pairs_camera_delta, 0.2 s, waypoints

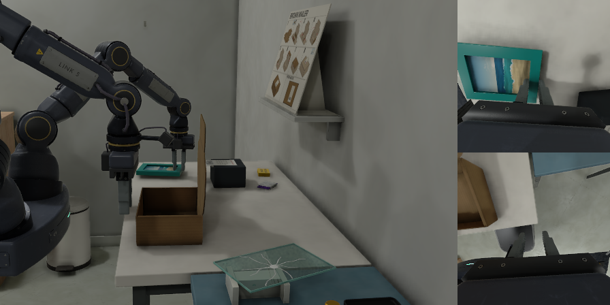R -216 110 1041, -3 97 22, 8 22 -97, 35. L -184 54 1833, -2 97 22, 100 3 -4, 19. Base. Camera 496, 3 -97 -22

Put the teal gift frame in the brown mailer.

R: position x=+0 y=+0 z=+0 rotation rx=+0.1 ry=+0.0 rz=+0.0 | L: position x=-4 y=-22 z=-29 rotation rx=-0.1 ry=+2.4 rz=+0.6 grip=-9 | base forward=+0 left=+0 turn_left=+0.0
